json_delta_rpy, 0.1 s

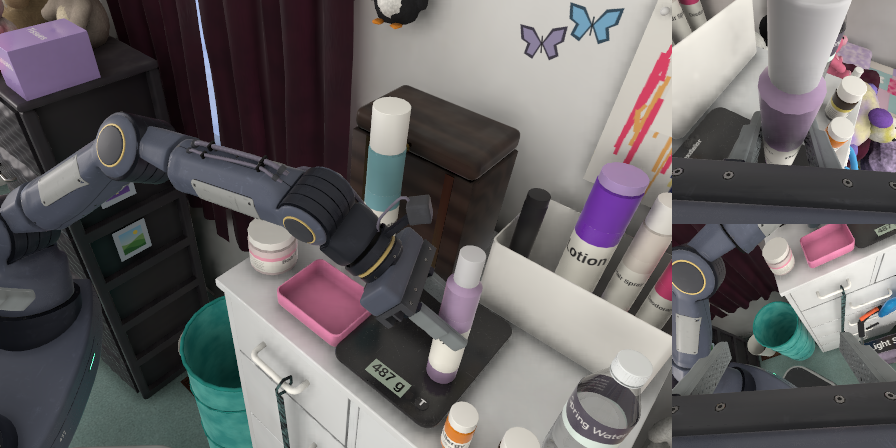R 278 -123 265, 43 55 -72, 54 -79 -28, 110. L 754 -108 121, 76 -32 -57, -39 -92 0, 38. Camera 583 -483 609, 4 75 -66, 100 -3 2

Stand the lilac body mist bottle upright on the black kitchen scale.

{"left": {"grip": 0.55}}
